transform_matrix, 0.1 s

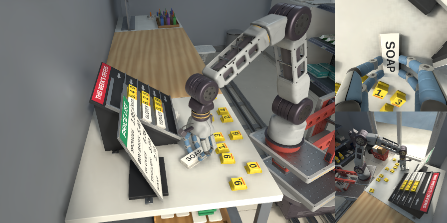R 833 33 21, 1 0 -100, 19 -98 0, 31, tips 18 -24 146, 18 23 146, -18 23 146, -18 -23 146. Base. Camera 1222 575 629, -38 -75 -55, -88 47 -4
matrix: 0.981 0.193 0.008 0.833 0.193 -0.981 0.003 0.033 0.008 -0.001 -1.000 0.021; gripper: 0.031; thumb: 0.018 -0.024 0.146; index: 0.018 0.023 0.146; middle: -0.018 0.023 0.146; ring: -0.018 -0.023 0.146
base: 0.000 0.000 0.000

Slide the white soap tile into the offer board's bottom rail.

matrix: 0.981 0.193 0.008 0.833 0.193 -0.981 0.003 0.033 0.009 -0.001 -1.000 0.025; gripper: 0.017; thumb: 0.018 -0.014 0.143; index: 0.018 0.009 0.142; middle: -0.018 0.009 0.141; ring: -0.018 -0.008 0.141
